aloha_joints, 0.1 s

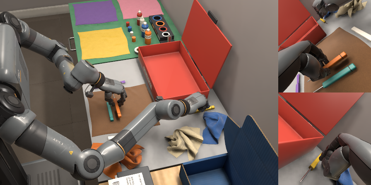R joints 40 34 -42 76 16 -29 39, 773 -136 40, 45 14 -88, 84 27 48, 0, tips 24 44 81, 24 48 124, 6 44 75, -13 40 67. L joints 30 28 -62 127 3 -99 71, 447 -12 36, 3 0 -100, -100 6 -3, 9, tips 17 -34 123, 25 -60 124, 6 -60 124, -13 -42 57. Torso joints 582. Base. Camera 300 -844 971, 20 67 -72, 96 -28 1
[0.528, 0.490, -1.085, 2.208, 0.057, -1.719, 1.243, 0.10, 0.017, -0.034, 0.123, 0.025, -0.060, 0.124, 0.006, -0.060, 0.124, -0.013, -0.042, 0.057, 0.695, 0.592, -0.738, 1.332, 0.273, -0.500, 0.686, 0.00, 0.024, 0.044, 0.081, 0.024, 0.048, 0.124, 0.006, 0.044, 0.075, -0.013, 0.040, 0.067, 0.582, 0.000, 0.000, 0.000]

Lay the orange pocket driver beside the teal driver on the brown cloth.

[0.518, 0.498, -1.095, 2.195, 0.048, -1.690, 1.242, 0.00, 0.018, -0.046, 0.120, 0.024, -0.054, 0.123, 0.006, -0.054, 0.121, -0.013, -0.042, 0.057, 0.695, 0.592, -0.738, 1.332, 0.273, -0.500, 0.686, 0.00, 0.023, 0.044, 0.080, 0.024, 0.047, 0.124, 0.006, 0.044, 0.075, -0.013, 0.040, 0.067, 0.582, 0.000, 0.000, -0.001]
